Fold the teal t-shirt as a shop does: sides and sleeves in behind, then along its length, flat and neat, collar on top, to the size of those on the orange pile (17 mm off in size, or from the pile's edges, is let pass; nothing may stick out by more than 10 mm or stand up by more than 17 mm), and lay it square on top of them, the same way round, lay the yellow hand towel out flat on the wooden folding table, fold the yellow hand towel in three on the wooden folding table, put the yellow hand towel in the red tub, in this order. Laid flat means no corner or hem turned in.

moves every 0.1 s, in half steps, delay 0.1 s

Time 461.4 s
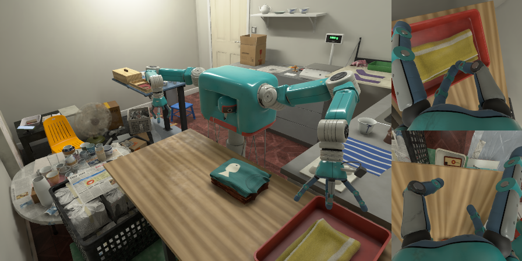C528 R439654586501600500600500499062t500462623i593500611m500537623r404500608e421607656 L586642383485585449467447422000t500506622i586500616m500495623r414500616e631584472

Rt500475500m500526500 L486488527502506496500t500565502i508500494m500435502r491500493
Rt500474500m500527500 L484488531500508496500t500549498m500442496r492500494
Rt500483499 L482488535500510496500t500531492i505500496
Rt500491499 L479488537502510496500t500511495m500486494r497500498
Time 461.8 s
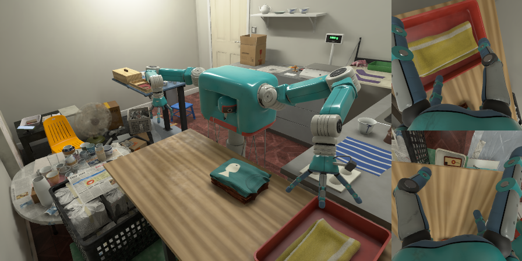C528 R439655586500600500600500499114t500436624i593500611m500563624r404500608e421607656 L583640389485586450461449423109t500563628i593500611m500440629r407500611e631581475

L477486539502510496500
L477486541502510494500i501500499
L477486545502512494500
L475488546502512494500
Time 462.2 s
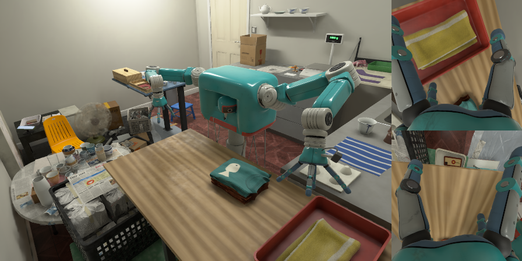C528 R439654586500600500600500499126t500427623i593500611m500573623r404500608e421607656 L578638397485587453454451426126t500574623i596500609m500427624r404500609e632577478

L475488546502512494500t500499500m500501500
L473488548502512494500m500501500
L472488550502512494500
L472488552502514494500
